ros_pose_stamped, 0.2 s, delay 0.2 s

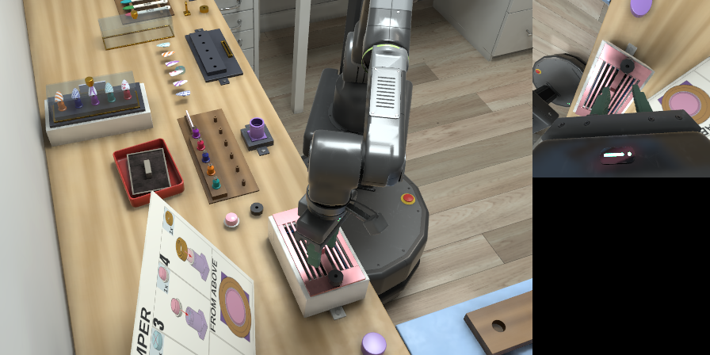R 655 -11 110, 0 1 -100, 93 -37 0, 40. Camera 1238 26 932, -65 -15 -74, -24 97 1
pose: {position: {x: 0.6545, y: -0.0114, z: 0.1104}, orientation: {x: -0.829, y: -0.559, z: -0.003, w: 0.001}}
gripper: {position: 0.0397}

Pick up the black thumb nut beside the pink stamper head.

pose: {position: {x: 0.5907, y: -0.0828, z: 0.1104}, orientation: {x: -0.635, y: -0.772, z: -0.003, w: -0.001}}
